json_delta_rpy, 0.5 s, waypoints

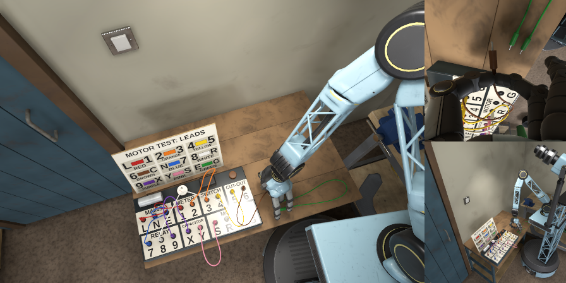R 345 285 104, -7 9 -99, -93 -36 3, 0, tips 0 -13 158, 30 96 176, 0 7 161, -30 99 175. Camera 108 483 1172, 42 0 -91, -14 -99 -6

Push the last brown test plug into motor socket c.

{"arm": {"position": {"x": -18.0, "y": 38.0, "z": 75.3}, "rotation": {"roll": 9.7, "pitch": 4.4, "yaw": -1.6}, "thumb": {"thumb_x": 0.0, "thumb_y": 7.4, "thumb_z": -4.4}, "index": {"index_x": 0.0, "index_y": -2.1, "index_z": 0.7}, "middle": {"middle_x": 0.0, "middle_y": -12.4, "middle_z": -7.4}, "ring": {"ring_x": 0.0, "ring_y": -3.8, "ring_z": 1.7}}}
